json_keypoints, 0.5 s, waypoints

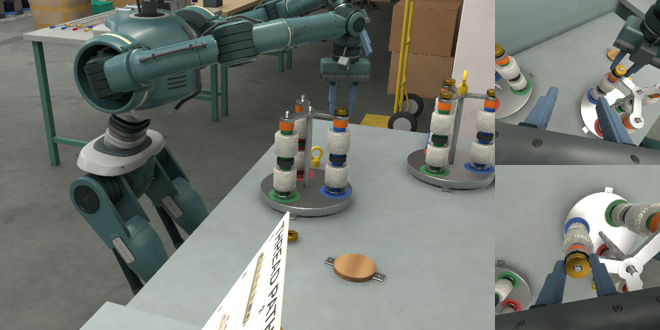R 528 36 257, -1 0 -100, -93 -36 1, 34. L 523 226 356, 47 -57 -67, -77 -64 0, 55. Base. Camera 773 -1268 698, -32 85 -41, 94 35 0
{"right": {"points": [528.4, 35.6, 376.8, 552.9, 45.2, 256.6, 502.6, 26.1, 256.9]}, "left": {"points": [466.3, 294.3, 436.3, 494.4, 202.1, 355.5, 551.9, 250.1, 355.6]}, "base": [0.0, 0.0, 0.000]}

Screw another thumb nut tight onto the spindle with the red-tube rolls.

{"right": {"points": [527.5, 35.7, 380.3, 560.9, 48.5, 260.2, 492.9, 23.1, 260.5]}, "left": {"points": [465.9, 294.5, 436.4, 494.0, 202.3, 355.7, 551.6, 250.2, 355.8]}, "base": [-0.2, 0.1, 0.000]}
